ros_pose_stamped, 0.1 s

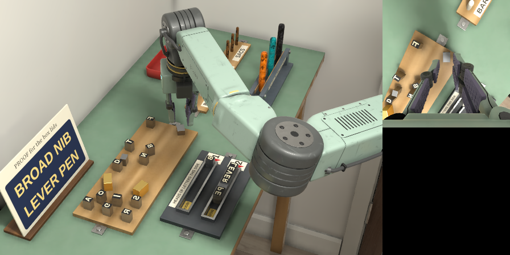R 657 -207 871, 0 -21 -98, -100 -3 0, 25. Base. Camera 753 870 1685, -9 -78 -62, -99 10 1
pose: {position: {x: 0.6573, y: -0.2069, z: 0.8709}, orientation: {x: 0.712, y: -0.694, z: 0.075, w: 0.074}}
gripper: {position: 0.0252}
base: {forward: 0.0000, left: 0.0000, turn_left: 0.000}

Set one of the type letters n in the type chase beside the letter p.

pose: {position: {x: 0.6569, y: -0.2091, z: 0.8685}, orientation: {x: 0.716, y: -0.698, z: 0.020, w: 0.016}}
